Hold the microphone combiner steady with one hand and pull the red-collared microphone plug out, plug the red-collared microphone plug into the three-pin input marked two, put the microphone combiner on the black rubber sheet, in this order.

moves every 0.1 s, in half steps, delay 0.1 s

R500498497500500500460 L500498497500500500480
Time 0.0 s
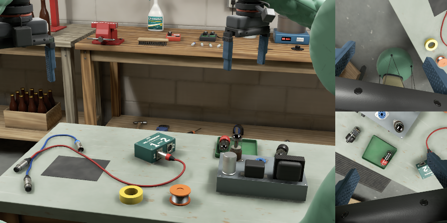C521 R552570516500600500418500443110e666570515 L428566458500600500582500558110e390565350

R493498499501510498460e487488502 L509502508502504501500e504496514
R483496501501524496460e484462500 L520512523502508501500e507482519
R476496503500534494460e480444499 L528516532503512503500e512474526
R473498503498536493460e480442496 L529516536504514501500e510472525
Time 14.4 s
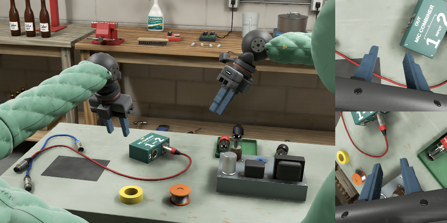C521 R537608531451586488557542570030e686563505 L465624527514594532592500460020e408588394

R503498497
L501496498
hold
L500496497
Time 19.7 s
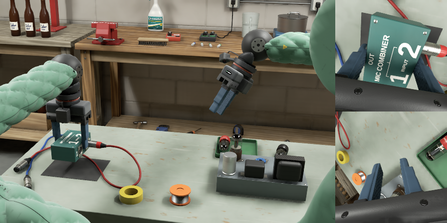C521 R537608531451586488557542570030e687563505 L432631515500600502598500481070e405583390

L484500491
hold
L501494498
L500498497
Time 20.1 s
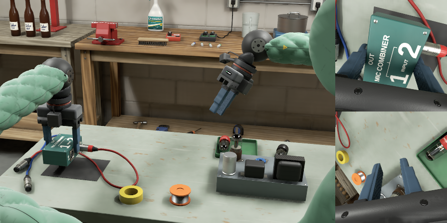C521 R537608531451586488557542570030e687563505 L431631515500600501598500482070e405583389

L498518496
L500536494
L501532496
L500514497
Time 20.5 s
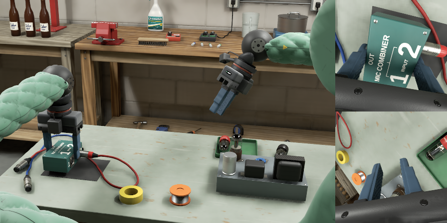C521 R537608531451586488557542570030e687563505 L430638514500600501598500482070e405587389

L500502497
Le508502515
Re485502508
hold
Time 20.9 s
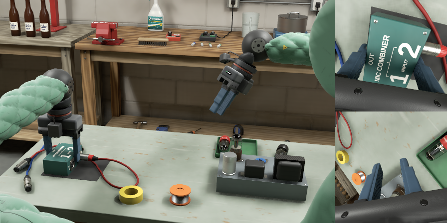C521 R537608531451586488557542570030e687564505 L430639514500600502598500482070e404586389

L500498497500500500520
hold
hold
hold
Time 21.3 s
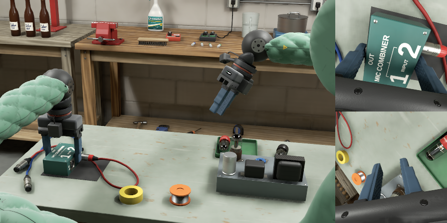C521 R537608531451586488557542570030e687563505 L430639514500600502598500482090e405586389

hold
L500494497
L499486492
L497458479
L493430465
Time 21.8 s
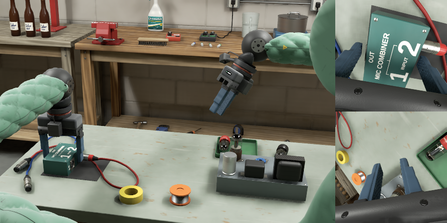C521 R537608531451586488557542570030e687563505 L430635513500600501598500482090e404585387

L493416459
L494418461
L493412462e493466483
L495420466e496466489
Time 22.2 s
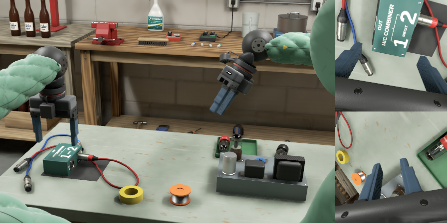C521 R537608531451586488557542570030e687563505 L429620506500600502598500482090e401579382

L496450478e502480501
hold
L498496499
hold
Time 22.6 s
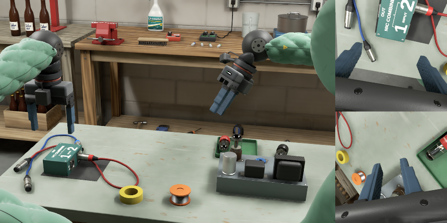C521 R537608531451586488557542570030e687563505 L428611502500600502598500482090e400574379

hold
L501496496
L501496496
L501496496
hold
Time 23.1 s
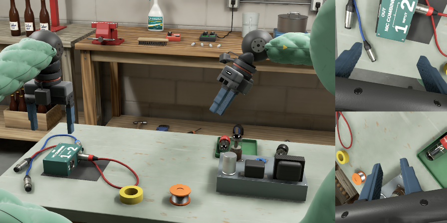C521 R537608531451586488557542570030e687563505 L428611502500600502598500482090e399574379

hold
hold
hold
hold
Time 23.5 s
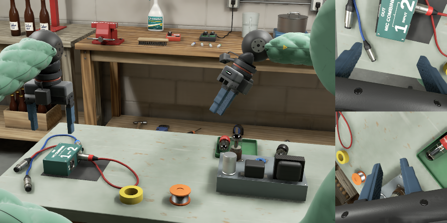C521 R537608531451586488557542570030e687563505 L428611502500600502598500482090e399574379

hold
hold
hold
hold
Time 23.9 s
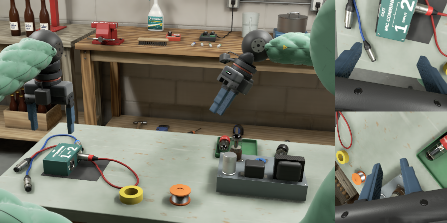C521 R537608531451586488557542570030e687563505 L428611502500600502598500482090e399574379

done
